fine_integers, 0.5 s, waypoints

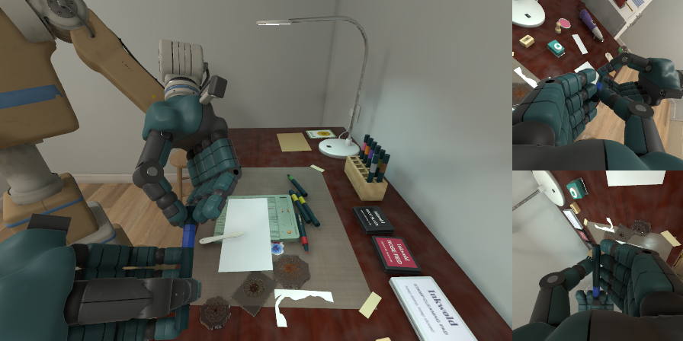R 712 141 207, 21 80 -56, -76 -22 -60, 10, tips 0 -21 180, 43 15 183, 14 15 183, -14 15 183, -43 15 183. L 649 209 265, 63 -43 -65, -12 -88 47, 4, tips 0 17 179, 43 -13 183, 14 -13 183, -14 -13 183, -43 -13 183. Camera 909 108 485, -63 58 -52, 69 73 -2
71153,14096,20694,-19086,10526,2854,1026,0,-2119,17967,4273,1487,18328,1424,1486,18328,-1425,1487,18328,-4273,1487,18328,64887,20853,26487,24736,692,9255,419,0,1702,17894,4273,-1297,18343,1424,-1298,18344,-1425,-1299,18344,-4273,-1296,18343

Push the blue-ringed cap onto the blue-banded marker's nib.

71108,14042,20711,-20044,8328,1666,0,0,44,17073,4273,546,17938,1424,545,17938,-1424,546,17938,-4273,546,17938,63403,22230,27798,24737,696,9244,3357,0,3467,17927,4273,-2744,18362,1424,-2744,18312,-1424,-2794,18262,-4273,-2743,18362
